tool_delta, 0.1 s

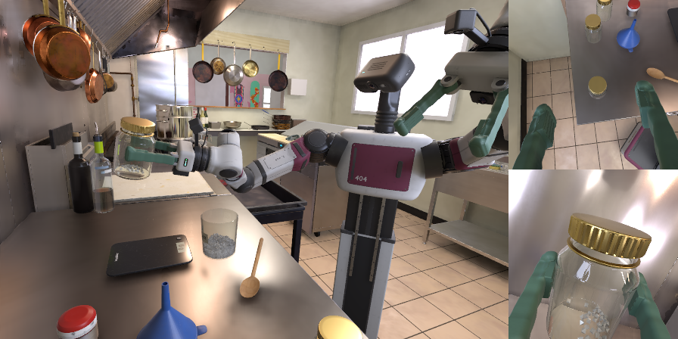R -251 106 583, -93 -19 -31, -28 -15 95, 76. L 252 31 374, -58 79 -18, -44 -12 89, 90. Camera 456, 1 24 97, 100 -4 0

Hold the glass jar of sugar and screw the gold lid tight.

R530452475509501500484 L499500499500500500500
